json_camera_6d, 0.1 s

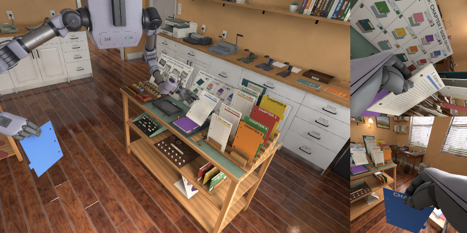R -559 62 820, 24 49 84, 92 16 -36, 0, tips 15 42 124, 21 53 125, 5 53 124, -12 43 56, -28 40 51. L 159 -122 1401, 75 50 -42, -40 -15 -90, 0, tips 14 -42 124, 21 -54 125, 5 -53 125, -12 -43 55, -28 -40 51. Base. Camera 867, 8 -82 -56
{"right": {"position": [-0.559, 0.062, 0.820], "rotation": [0.308, -0.859, 0.409, 0.920, 0.160, -0.358], "gripper": 0.000, "thumb": [0.015, 0.042, 0.124], "index": [0.021, 0.053, 0.125], "middle": [0.005, 0.053, 0.124], "ring": [-0.012, 0.043, 0.056], "little": [-0.028, 0.040, 0.051]}, "left": {"position": [0.159, -0.122, 1.401], "rotation": [0.518, -0.851, -0.089, -0.404, -0.152, -0.902], "gripper": 0.000, "thumb": [0.014, -0.042, 0.124], "index": [0.021, -0.054, 0.125], "middle": [0.005, -0.053, 0.125], "ring": [-0.012, -0.043, 0.055], "little": [-0.028, -0.040, 0.051]}, "base": [0.000, 0.000, 0.000]}

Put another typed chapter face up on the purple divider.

{"right": {"position": [-0.559, 0.062, 0.820], "rotation": [0.308, -0.859, 0.409, 0.920, 0.159, -0.358], "gripper": 0.000, "thumb": [0.019, 0.066, 0.113], "index": [0.020, 0.039, 0.119], "middle": [0.005, 0.043, 0.119], "ring": [-0.012, 0.043, 0.056], "little": [-0.027, 0.039, 0.052]}, "left": {"position": [0.144, -0.114, 1.420], "rotation": [0.637, -0.762, 0.116, -0.250, -0.346, -0.904], "gripper": 0.000, "thumb": [0.020, -0.075, 0.105], "index": [0.020, -0.035, 0.116], "middle": [0.005, -0.034, 0.114], "ring": [-0.012, -0.043, 0.055], "little": [-0.028, -0.040, 0.051]}, "base": [0.000, 0.000, -0.001]}
